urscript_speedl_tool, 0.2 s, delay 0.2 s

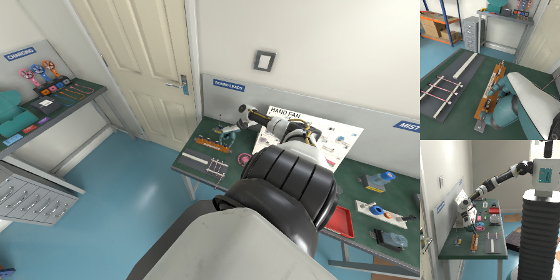R 91 685 499, -17 88 -44, -92 1 38, 23, tips 15 21 124, 15 73 126, 6 43 74, -10 40 66, -22 39 59. Base. Head -48 52. Camera 1540, 0 79 61, 100 0 0

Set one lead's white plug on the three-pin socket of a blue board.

speedl(in_tool([0.035, 0.019, -0.013, 0.22, -0.41, -0.12]), a=5)
rq_move(193)
set_thumb([0.000, 0.000, 0.000])
set_index([0.000, 0.000, 0.000])
set_middle([0.000, 0.000, 0.000])
set_ring([0.000, 0.000, 0.000])
set_little([0.000, 0.000, 0.000])
set_base([0.000, 0.000, 0.00])
set_head([0.00, 0.00])
